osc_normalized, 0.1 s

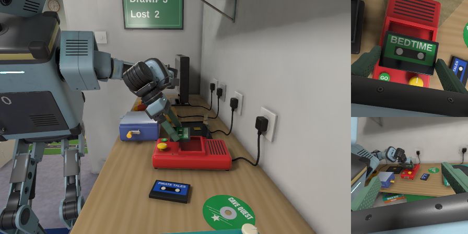R 443 -91 424, -9 99 -7, 99 10 8, 110. L 328 549 111, 16 54 -83, 96 -29 0, 99. Camera 912 408 366, -92 22 -33, 23 97 0

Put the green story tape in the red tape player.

[0.000, 0.000, 0.000, 0.000, 0.000, 0.000, -1.00, -0.002, -0.001, -0.001, 0.004, 0.006, 0.003, -0.75]
